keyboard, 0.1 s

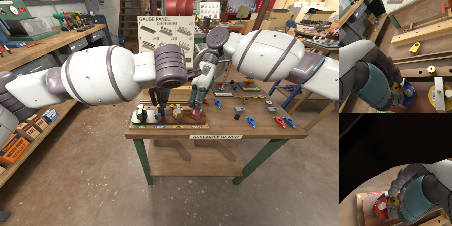R 128 343 428, -5 100 -4, -60 -6 -80, 18, tips 21 39 153, 34 77 155, 9 77 154. L -43 344 423, -2 100 5, 50 5 -86, 17, tips 22 -39 153, 34 -76 155, 9 -77 154. Base. Head 0 43. Camera 450, 0 68 73, 100 0 0

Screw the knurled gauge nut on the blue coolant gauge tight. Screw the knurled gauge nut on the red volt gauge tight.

R> e1 x18 index 0 1 0 middle 0 -1 0 L> e1 x17 thumb 0 -1 0 index 0 2 0 middle 0 -1 0
